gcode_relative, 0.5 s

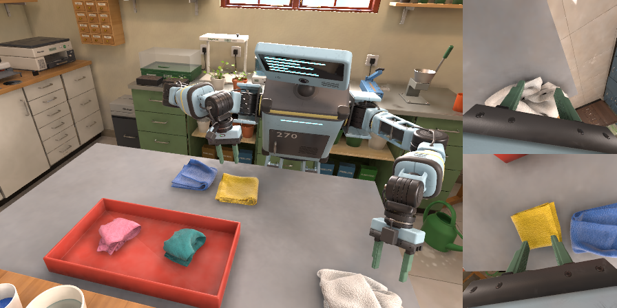R 468 -243 949, 1 18 -98, 0 -98 -18, 44. L 750 248 857, 45 -3 -89, 64 71 30, 59. Base. Camera 1313 -57 1476, -85 -18 -50, -22 98 2

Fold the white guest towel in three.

T2 G91 G1 X10.1 Y-4.7 Z-28.9
